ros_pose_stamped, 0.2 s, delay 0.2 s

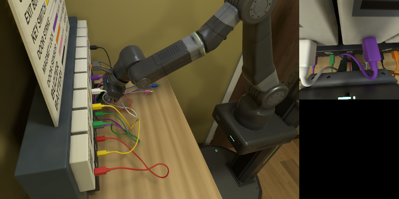R 726 -104 89, 54 -14 -83, -7 -99 12, 13. Camera 746 486 643, -26 -69 -68, -96 29 7
pose: {position: {x: 0.7263, y: -0.1044, z: 0.0887}, orientation: {x: 0.957, y: -0.018, z: 0.282, w: 0.068}}
gripper: {position: 0.0127}

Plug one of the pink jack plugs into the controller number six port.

pose: {position: {x: 0.7278, y: -0.1051, z: 0.0881}, orientation: {x: 0.957, y: -0.018, z: 0.281, w: 0.068}}
gripper: {position: 0.0000}
